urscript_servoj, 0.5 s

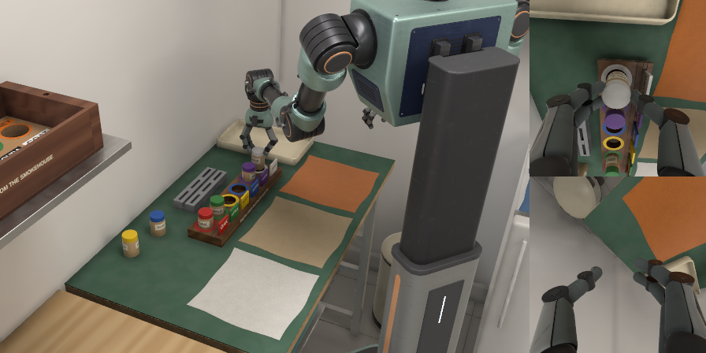R joints 0 -5 109 -2 -90 -97, 486 -209 164, 33 4 -94, -11 99 0, 44, tips 0 -31 146, 12 30 146, -12 30 147. L joints 27 -7 63 -7 -91 44, 561 175 100, 0 0 -100, -75 -66 0, 32, tips 0 24 145, 12 -24 147, -12 -24 146. Torso joints 901. Base. Camera -1022 882 1106, 77 -35 -54, -41 -91 2
servoj([-0.0010, -0.0796, 1.9109, -0.0365, -1.5758, -1.7011]) # right
rq_move(167) # right
set_thumb([0.000, -0.031, 0.146]) # right
set_index([0.012, 0.030, 0.146]) # right
set_middle([-0.012, 0.030, 0.147]) # right
servoj([0.4749, -0.1289, 1.1079, -0.1152, -1.5797, 0.7730]) # left
rq_move(191) # left
set_thumb([0.000, 0.024, 0.145]) # left
set_index([0.012, -0.024, 0.147]) # left
set_middle([-0.012, -0.024, 0.146]) # left
set_torso([0.901])
set_base([0.000, 0.000, 0.0000])

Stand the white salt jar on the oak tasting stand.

rq_move(166) # right
set_thumb([0.000, -0.030, 0.146]) # right
set_middle([-0.012, 0.031, 0.147]) # right
servoj([0.4799, -0.1279, 1.0934, -0.1142, -1.5699, 0.7742]) # left
rq_move(221) # left
set_thumb([0.000, 0.009, 0.140]) # left
set_index([0.012, -0.011, 0.142]) # left
set_middle([-0.012, -0.012, 0.143]) # left
